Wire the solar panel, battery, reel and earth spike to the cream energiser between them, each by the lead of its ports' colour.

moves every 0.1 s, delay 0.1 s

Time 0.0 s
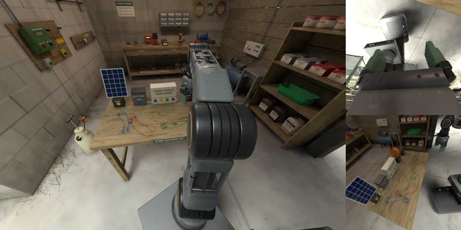C542 R523579367500600500584500555094e518539283

hold
B500500494
B500500480
B500500460
R501500500 B500500446
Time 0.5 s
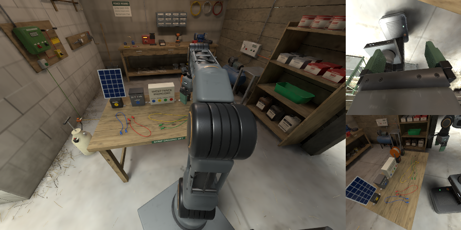C542 R523579367500600500584500555094e518539283

B500500441
R501500500 B500500447
B500500460
B500500479
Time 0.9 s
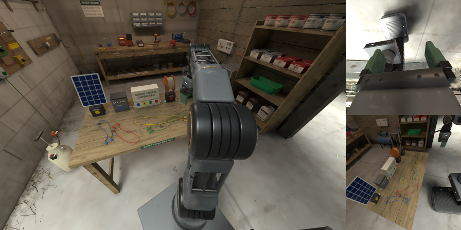C542 R523579367500600500584500555094e518539283

R499500500 B504500493
R498500500 B514500497
B526500491
B538499483
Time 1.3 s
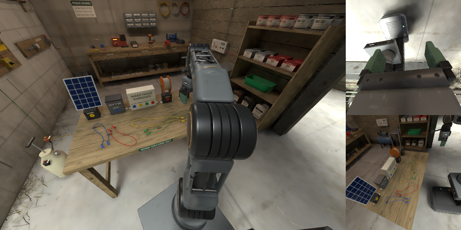C542 R523579367500600500584500555094e518539282

B548499477
R500500501 B556499474
B563498473
B566498470
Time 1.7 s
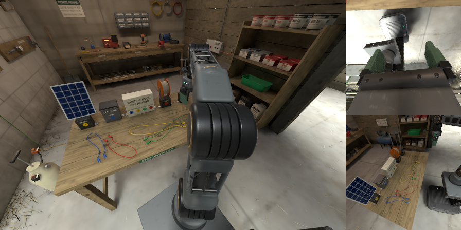C542 R523579367500600500584500555094e520539280

B567498471
B564498473
B560498474
B553499477
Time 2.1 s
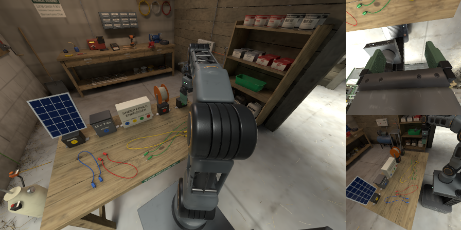C542 R523579367500600500584500555094e520539280

B544499482
B533499486
B521500491
B509500497
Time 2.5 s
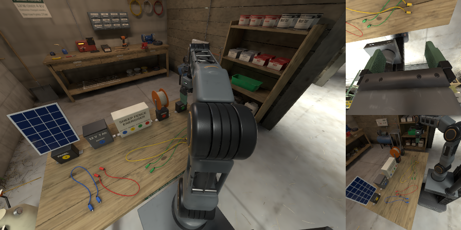C542 R523580367500600500584500555094e519539282

hold
hold
hold
hold
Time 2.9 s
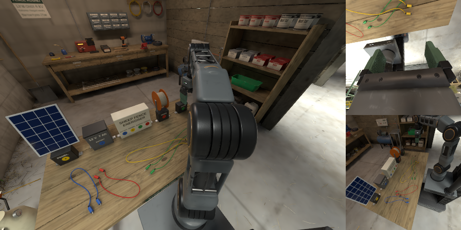C542 R523579367500600500584500555094e518539283

R500502500 B500500500
R500507500e500507500
R500514500e500516500
R500521500e500522500
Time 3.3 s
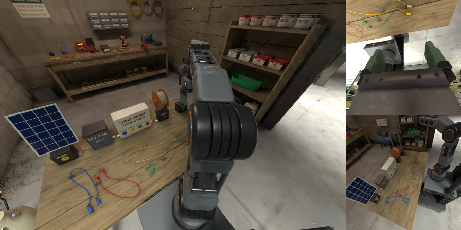C542 R523580367500600500584500555094e518538283

R500526500e500522499
R500526500e500521499
R500522500e500521500
R500521500e500521500
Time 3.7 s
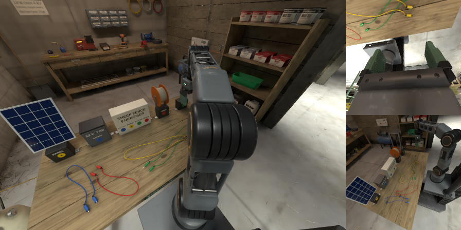C542 R523581367500600500584500555094e518538283

R500521500e500521500
R500521500e500521500
R500520500e500521500
R500520500e500521500
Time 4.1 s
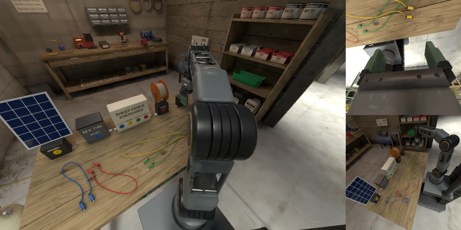C542 R523581367500600500584500555094e518538283

R500518500e500521500
R500512500e500519501
R500505500
hold
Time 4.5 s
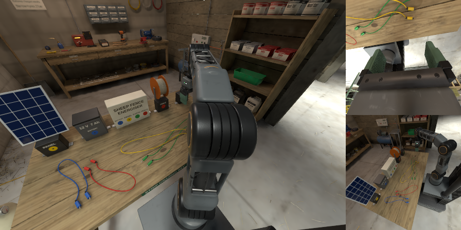C542 R523579367500600500584500555094e518539283

hold
hold
hold
R494503497500499500460
R486506494501498501460
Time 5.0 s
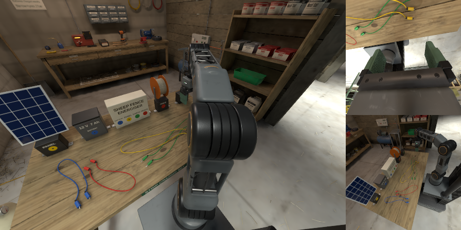C542 R523579367500600500584500555094e518539283

R474511490502496502460
R464516486503494502500
R458519483504493502460
R455520481504493503460
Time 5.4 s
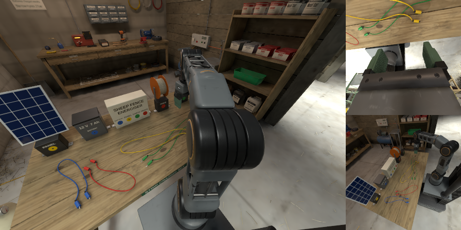C542 R513584363498600502581500559080e518539277

R454520480503493503461
R454520481503493503500
R454520481503493504500
R454520481503493504500
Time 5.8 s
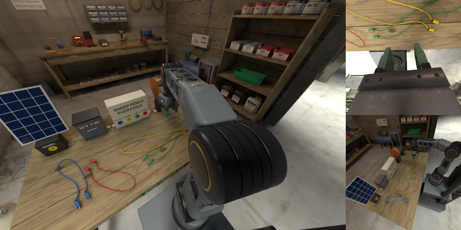C542 R494593355494600507574499567044e519539270

R454520481503493504500
R453520481503493504500
R453520481502493504500
R453520481502492504500
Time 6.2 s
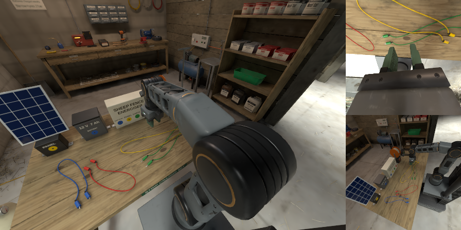C542 R474601347489599511567499574032e522539269

R453520481503492504500
R453520481503493504500
R453520482502493504500
R453520482502493504500
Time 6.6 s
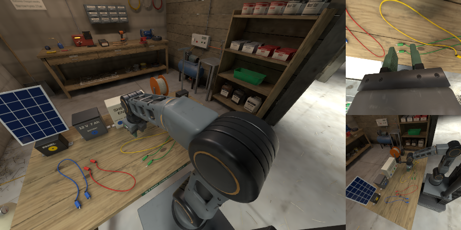C542 R454610339482597514558499581032e520539273

R453520481502493505500
R453520480502493505500
R452520481502492505500
R452520481502492504500
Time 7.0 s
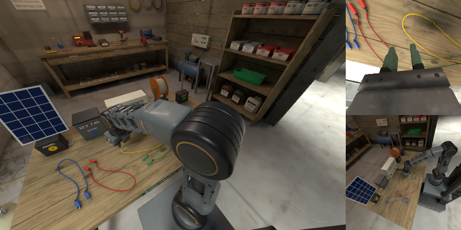C542 R434618331476596515550500587032e512539279

R452520481502493504500
R452520481502493505500
R453520481501492505500
R453519481501493505500
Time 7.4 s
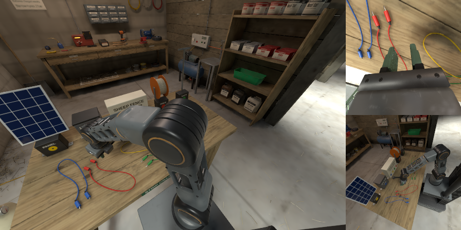C542 R414627323469594514540499592032e499542284

R454519482501493505500
R458517483501493504500
R469513487501495503500
R480508492501497503500
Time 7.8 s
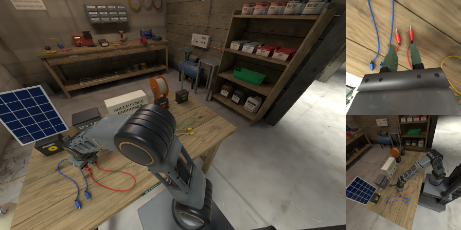C542 R396635315462592512531500595032e485547286

R490504497
hold
hold
hold
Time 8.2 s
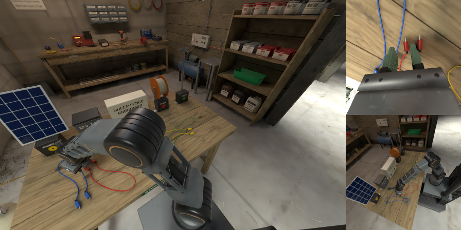C542 R390637312459591512528500596032e481549286

hold
R500506501500501500493
R500512502500502500500
R501518503500502500500
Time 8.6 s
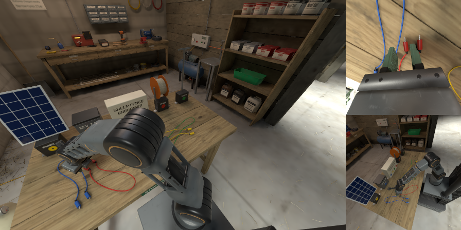C542 R390639313459591512529500596032e481549286

R501520503500502500500
R501520502
R500517501500501500500
R500512500
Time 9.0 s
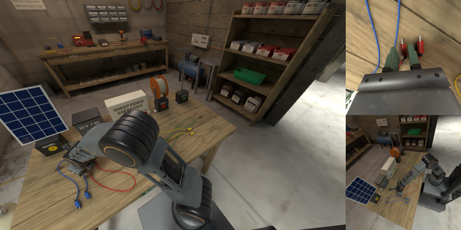C542 R391647314460591513531500595025e477551287

R500509500
R500505500
hold
hold
hold
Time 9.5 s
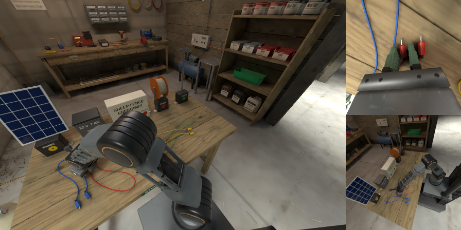C542 R390649314459590514532500595025e475552288

hold
R501503500500500499497
R502502500
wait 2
R502501500500500500478
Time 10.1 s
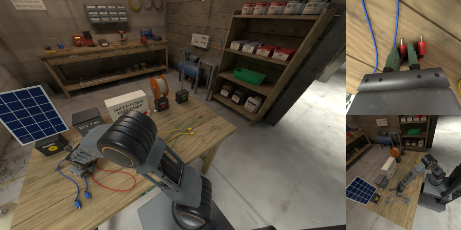C542 R391649314460591514532500595022e476552288

hold
hold
hold
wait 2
R502501500498500496500
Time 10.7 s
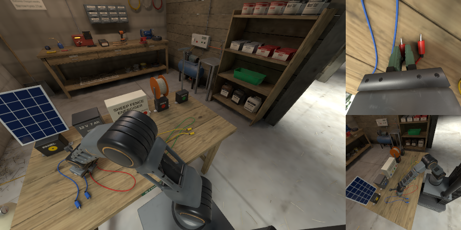C542 R391649314460590514532500595012e476552288

R505499499497500491500
R510497497495500484500
R515493495493500478500
R517484494492500476500
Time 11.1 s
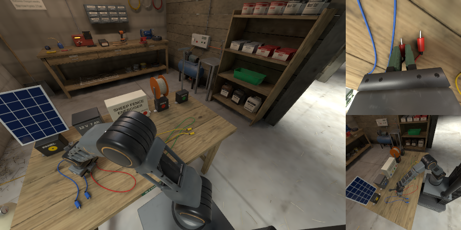C542 R393648313471595510532500595012e475553288

R519477497493501479500
R521476512496504489500
R523480529500507499500
R524486541502510505500
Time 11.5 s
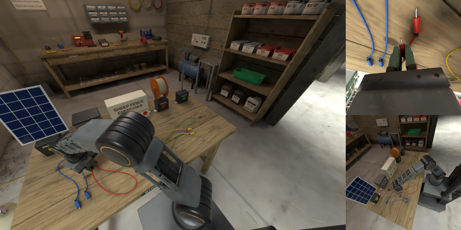C542 R401640313498600501534500594012e475553289

R524491545503511507500
R524494546503511507500
R524494546504511506500
R524494546504511506500
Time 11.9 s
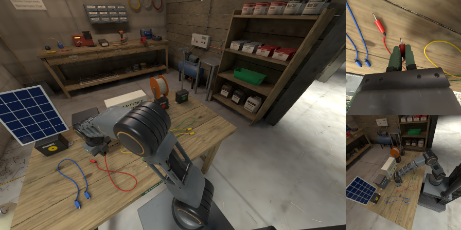C542 R411636331489599505548501588012e484549293

R523494546505511506500
R524494546505511506500
R524494546505511505500
R524494547505512505500
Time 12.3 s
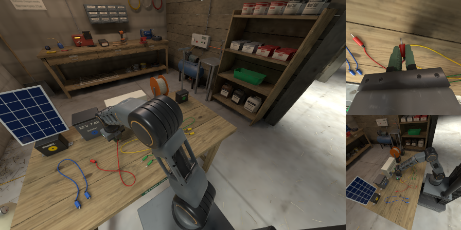C542 R422633351482597513561500579012e490547297

R524494547505512505500
R524494547506511505500
R524494546506511505500
R523494544506511504500
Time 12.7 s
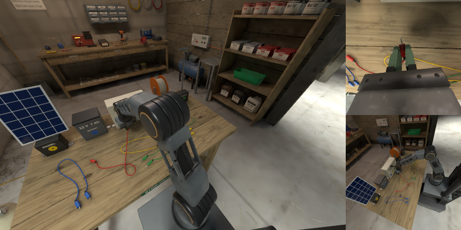C542 R432631371478595524574500568012e494547302

R521495540505510504500
R515496530504507503500
R509498518503504502500
R504498508
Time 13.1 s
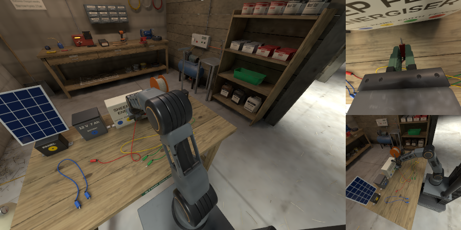C542 R441629387476591533582501557012e496548306

R502499503501501500500
hold
R500500500
hold
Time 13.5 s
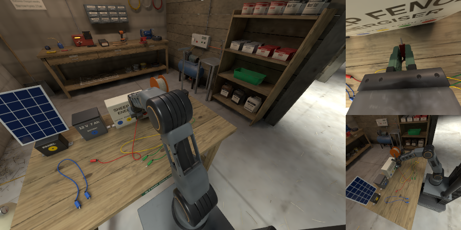C542 R442628390477590536583500555012e497549307

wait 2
R504503503
R509507508
R516513514
R521517518
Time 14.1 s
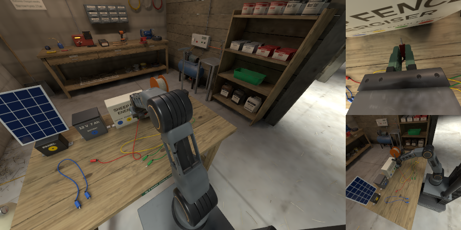C542 R444630392477591536583500555012e497549308

R524518519
R522517519
R514512517
R506508515
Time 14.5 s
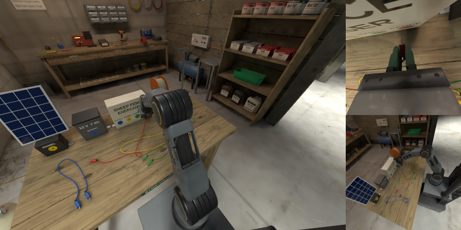C542 R454638400477591535583500555012e498552314

R499503511
R496501509
R494500508
R495500506
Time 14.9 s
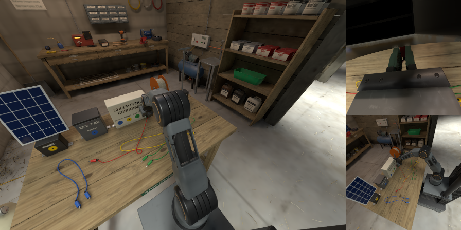C542 R453639404477591535583500555012e497554318

R496499506500500500500
R497499505
R497499504
hold
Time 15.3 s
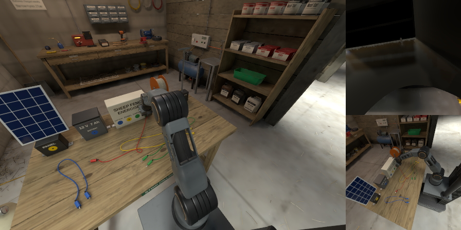C542 R452640406477591534583500555012e496556320

hold
R497498504
R496498506
R496498507
R495499508
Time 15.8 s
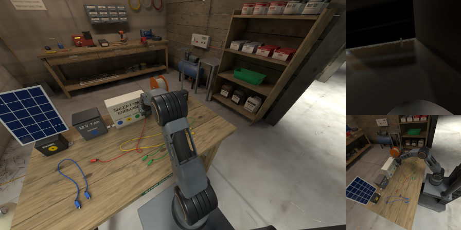C542 R452639407478591534583500555012e496557321

R495498508
R495498507
hold
hold
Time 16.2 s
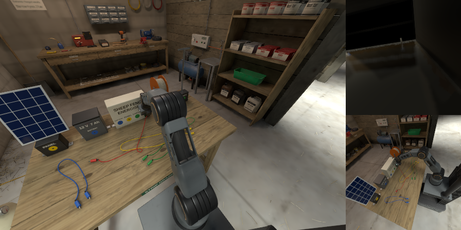C542 R451639408478592533584500555012e495558322

hold
R498499504
R500500501
R501500499
hold
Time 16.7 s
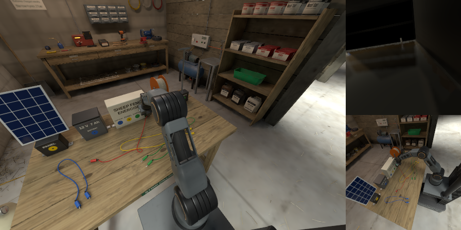C542 R451640407477591535583500555012e496557321

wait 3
R500500499500500500511
R500500500
hold
R500499500500500500517
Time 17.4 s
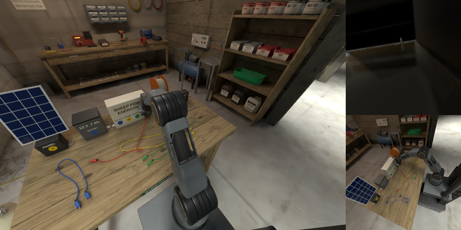C542 R451640407477591535583500555019e496557320

R501494498
R503488496
R506479491
R509473486
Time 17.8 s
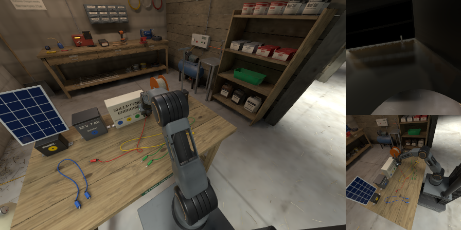C542 R452636406477591535583500555032e497556319

R512469482
R513471481
R510478486
R506486491
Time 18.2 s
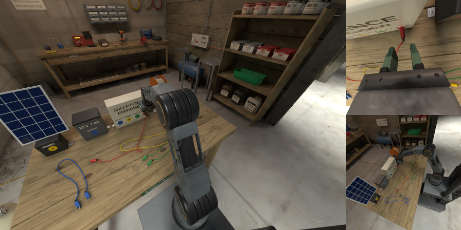C542 R457624399477591536584500555032e501549310

R503494496
hold
hold
R500500500
hold
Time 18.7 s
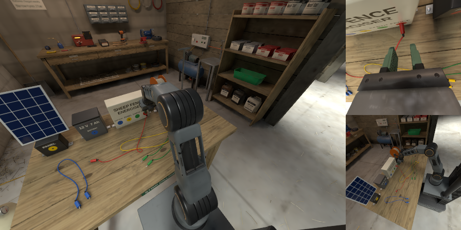C542 R458621397477591535583500555032e503547307

hold
hold
R495501495500497500500
R489502488500494500500
R480505477500489500500
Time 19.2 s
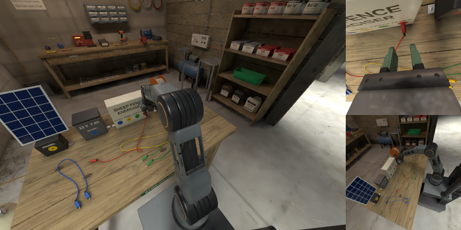C542 R457621395476591535582500557032e503547306

R473507469500485500500
R467507463500482500500
R465508460500480500500
R465508459500480500500
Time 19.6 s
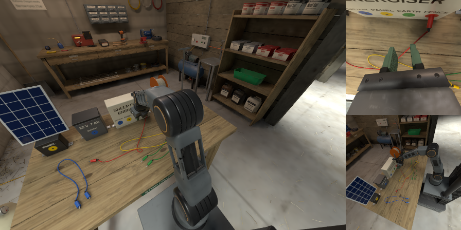C542 R445624382469591529567499574032e502545302

R465508459499480500500
R465508459499480501500
R465509460499480501500
R465509459500480500500
